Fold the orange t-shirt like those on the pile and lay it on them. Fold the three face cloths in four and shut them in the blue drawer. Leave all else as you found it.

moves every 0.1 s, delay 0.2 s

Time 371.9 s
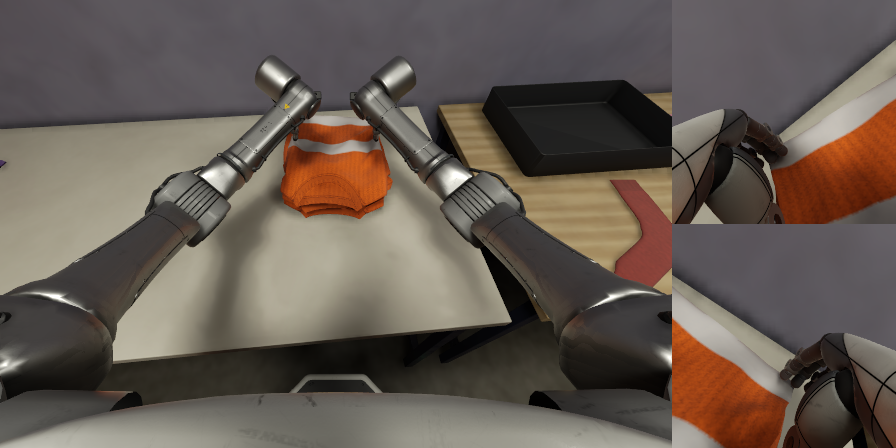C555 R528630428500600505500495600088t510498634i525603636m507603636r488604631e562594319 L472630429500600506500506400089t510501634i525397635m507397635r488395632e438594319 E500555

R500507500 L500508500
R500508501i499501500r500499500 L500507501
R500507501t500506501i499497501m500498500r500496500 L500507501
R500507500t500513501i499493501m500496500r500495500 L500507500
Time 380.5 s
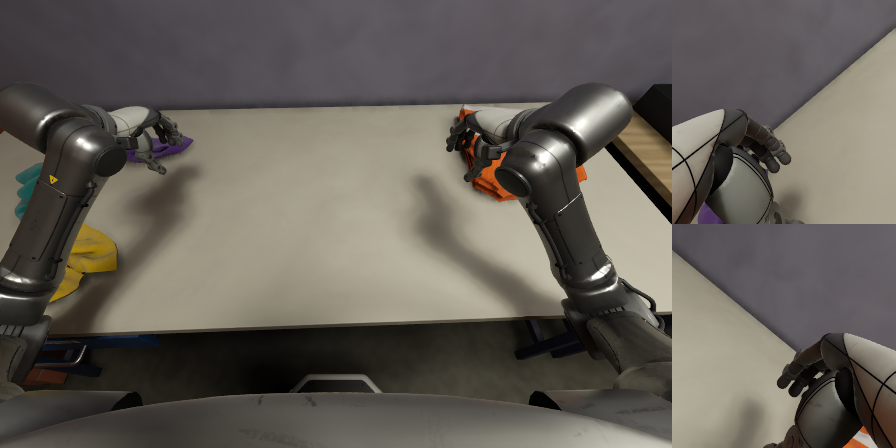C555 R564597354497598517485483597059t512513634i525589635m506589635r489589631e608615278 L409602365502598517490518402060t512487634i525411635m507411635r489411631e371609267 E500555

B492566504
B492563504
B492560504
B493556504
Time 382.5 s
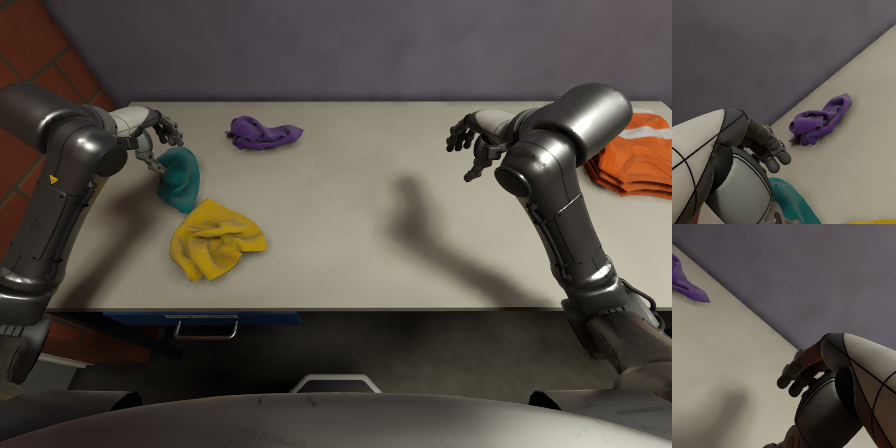C555 R564597354497598517485483597059t512513634i525589635m506589635r489589631e612615278 L409602365502598517490517402060t512487634i525411635m507411635r489411631e374609268 E500555

E516500
E536500
E550500
E544500
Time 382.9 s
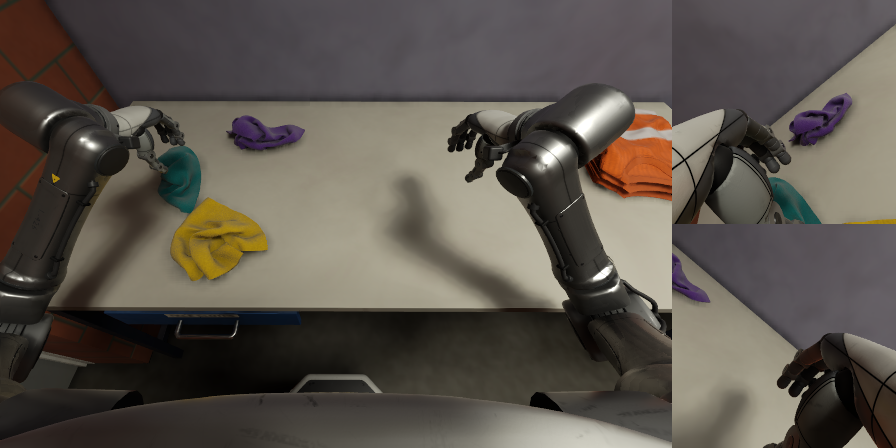C555 R568597352498598517488483598059t512513634i525589635m506589635r489589631e613615274 L414602368503598517486517402060t512487634i525411635m507411635r489411631e376609272 E502555

hold
hold
hold
hold
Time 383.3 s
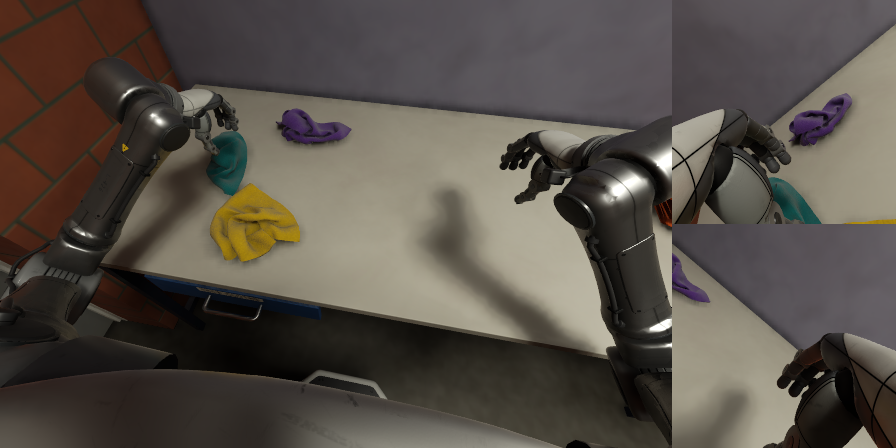C555 R588597339501598517505483598059t512513634i525589635m506589635r489589631e620615254 L438602380505598517470517406060t512487634i525411635m507411635r489411631e385609292 E511555

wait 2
R498500499i500499500
R488502499500499500500 L501501499i500501500
R475504499500497500500t500501500i500499500m500499500r500499500 L501503498500499500500t500499500m500501500r500501500
R461507499499495500500t500504500i500498500 L501506498499498500500t500496500i500502500
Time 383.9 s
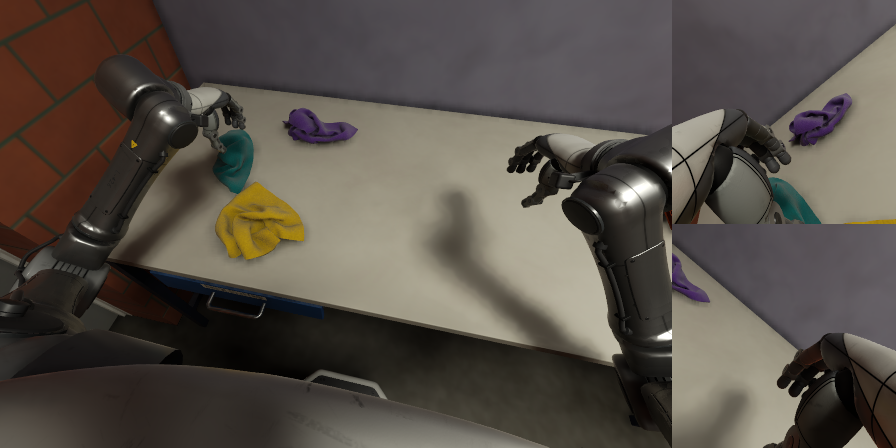C555 R588597338501598517506483598059t512513634i525589635m506589635r489589631e619616254 L439602381506598517469517406060t512487634i525411635m507411635r489411631e385609293 E512555

R450510499498493499500t500501500m500499500r500499500 L501508498499497500500t500499500m500501500
R447511500499493499500t500503500i500498500m500499500r500499500 L501509499499497500500t500497500i500502500m500501500r500501500
R448512500499493500500t500500499m500498500r500498500 L501509499499497501500t500499500m500502500r500502500
R449512500498493501500t500503500i500498500m500499500 L502508498499497501500t500496500i500502500m500501500
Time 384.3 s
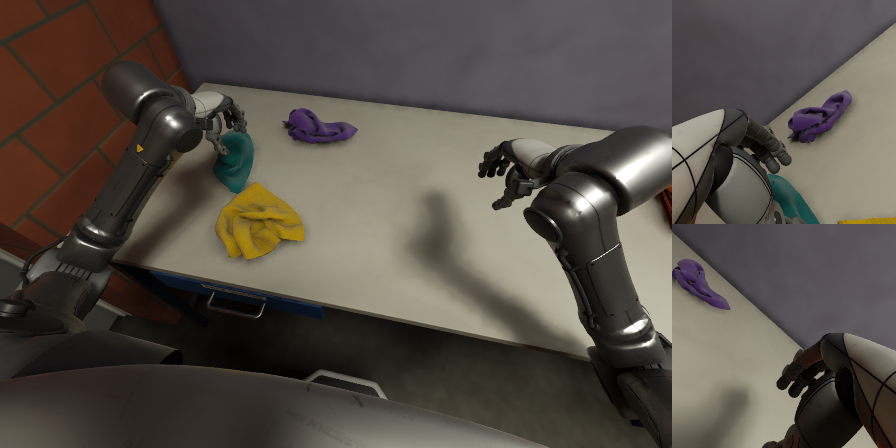C555 R570601338500599516497484599055t513516634i525587635m506588635r489588631e611619261 L440605381505599516473516405056t513485634i525413635m507412635r489411631e387611292 E512555

R451511500498493500500t500500501i500499500m500498500 L502509498499497500500t500499500m500501500
R453511500499493500500t500502500i500499500m500499500r500499500 L502509498499497500500m500501500r500501500
R454511500499493500500t500500499i500499500m500498500r500498500 L502509498498497500500i500501500m500502500r500502500
R456511501499492500500t500500499 L502509498
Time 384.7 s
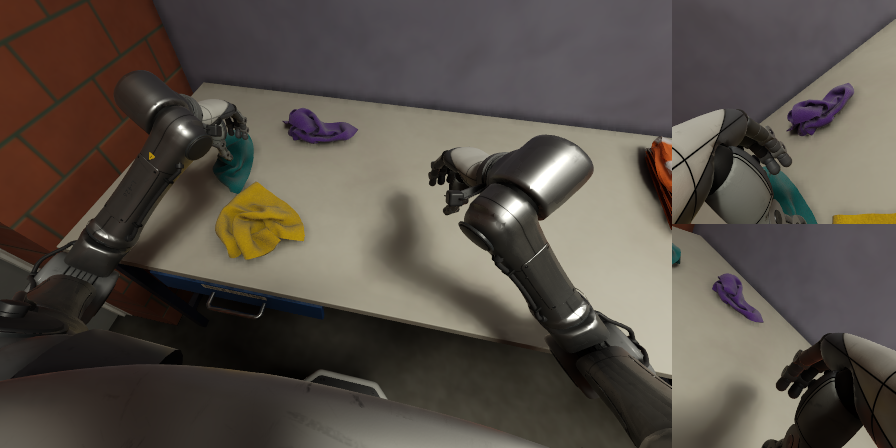C555 R548607339500599514488487598052t513517634i525585635m506586635r489587631e600621269 L441610380504599514477515404052t513482634i525415635m507414635r489413631e388613291 E512555

R458511501499492500500t500500501i500499500m500498500 L502509498499498501500t500499500i500501500m500502500
R460511501499493501500t500503500i500498500m500499500r500499500 L502509498499497501500t500496500i500502500r500501500
R461511501499493501500t500508500i500496500m500498500r500499500 L502509499499497500500t500499500r500501500
R462512501499493500500t500501500i500499500m500499500r500499500 L502509499499497500500t500497500i500502500m500501500r500502500
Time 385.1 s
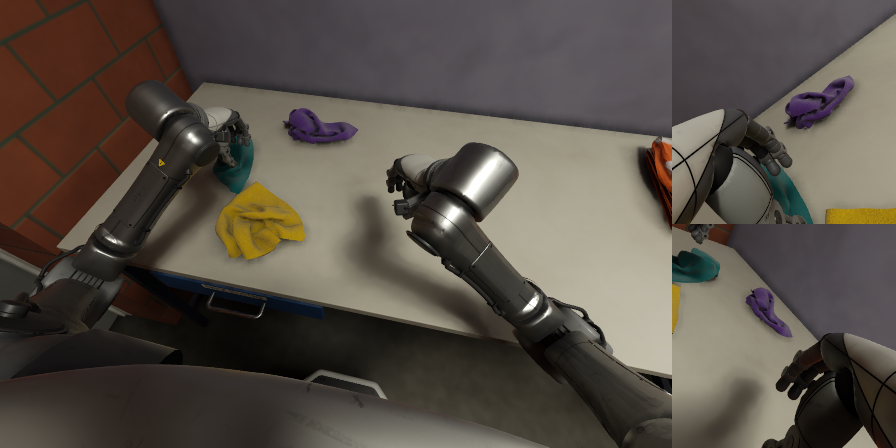C555 R529612340499599512477489597050t513517634i525584635m506584635r489585631e589623274 L441614380503599512480512403051t513482634i525416635m507416635r489415631e390615290 E512555

R464511501499493500500t500499500i500499500m500498500r500498500 L502509498499497501500t500500499m500502500
R466511501499493500500 L501509498499497501500t500499500
R468511501499493501500e491495511 L502509499499497500500i500501500r500502500
R470511501499493501500r500499500e498490514 L502509499499497500500t500497500i500502500
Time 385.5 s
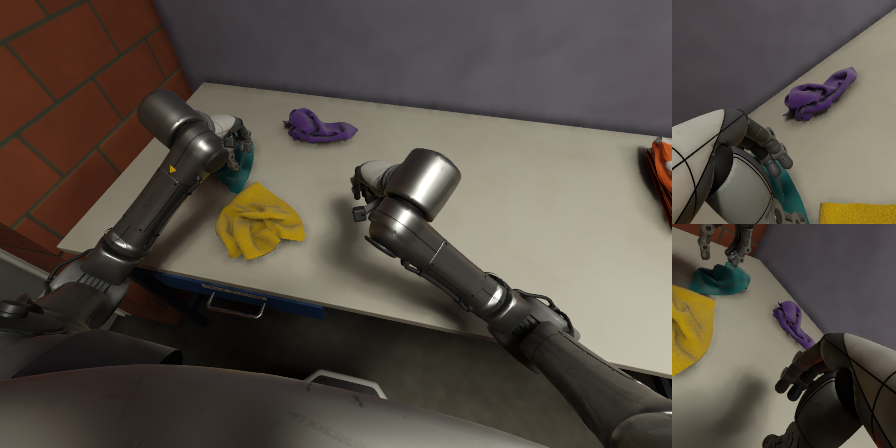C555 R511618341499600509466491594046t514520634i525582635m506582635r489583631e581623278 L442619380502599510485510402046t514480634i525418635m507418635r489417631e392617289 E512555

R472510502499493500500t500501500i500499500m500499500r500499500e502485518 L502509499499498500500t500499500m500501500
R473511502498493500500t500504500i500498500r500499500e498488515 L501509499499498501500t500497500i500502500m500502500r500501500
R474511502498493501500t500501500i500499500m500499500r500498500e498488514 L501510498499497501500t500500501i500501500r500501500
R476510501499493501500t500503500i500498500m500499500e501486515 L501510498499497500500t500500501r500501500
